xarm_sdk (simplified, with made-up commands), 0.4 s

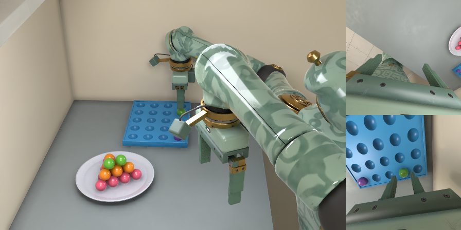R 236 -678 62, 0 -1 -100, -42 -91 1, 36. L 407 -66 282, 0 0 -100, 0 -100 0, 110. Base. Camera 704 502 813, -30 -79 -53, -93 36 -1
right.set_servo_cartesian([236.1, -678.2, 62.3, 179.4, -0.1, -25.1])
right.set_gripper_position(278)
left.set_servo_cartesian([406.7, -65.8, 281.9, -180.0, 0.1, 0.0])
left.set_gripper_position(850)
base.move(0.0, 0.0, 0.0)

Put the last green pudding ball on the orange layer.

right.set_servo_cartesian([236.1, -678.0, 34.6, 179.5, -0.1, -25.1])
right.set_gripper_position(255)
left.set_servo_cartesian([406.7, -65.7, 281.9, -180.0, 0.0, 0.0])
